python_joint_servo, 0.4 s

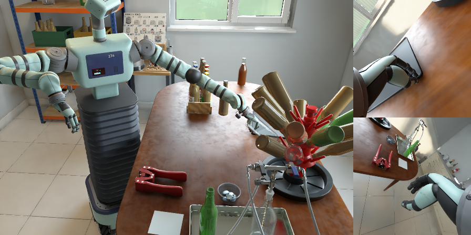R joints 71 86 -63 125 87 -65 63, 470 -241 277, 0 0 -100, 94 34 0, 30, tips 12 18 104, 20 61 105, 5 61 106. L joints 34 55 -15 31 49 -48 55, 475 702 15, 0 0 -100, -51 -86 0, 0, tips 11 -34 104, 18 -43 104, 3 -45 104. Torso joints 266. Base. Camera 1575 -290 899, -79 37 -49, 43 90 0
right.servo_j([1.245, 1.494, -1.095, 2.175, 1.524, -1.143, 1.092])
right.gripper.move(0.030)
right.move_thumb(0.012, 0.018, 0.104)
right.move_index(0.020, 0.061, 0.105)
right.move_middle(0.005, 0.061, 0.106)
left.servo_j([0.592, 0.953, -0.270, 0.537, 0.863, -0.835, 0.951])
left.gripper.move(0.000)
left.move_thumb(0.011, -0.034, 0.104)
left.move_index(0.018, -0.043, 0.104)
left.move_middle(0.003, -0.045, 0.104)
torso.move(0.266)
base.move(0.000, 0.000, 0.000)

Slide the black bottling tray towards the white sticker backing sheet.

right.servo_j([1.246, 1.491, -1.096, 2.173, 1.524, -1.145, 1.093])
right.move_index(0.020, 0.060, 0.105)
right.move_middle(0.005, 0.060, 0.105)
left.servo_j([0.596, 0.949, -0.271, 0.524, 0.862, -0.827, 0.944])
left.gripper.move(0.001)
left.move_thumb(0.016, -0.063, 0.088)
left.move_index(0.016, -0.031, 0.098)
left.move_middle(0.004, -0.033, 0.097)
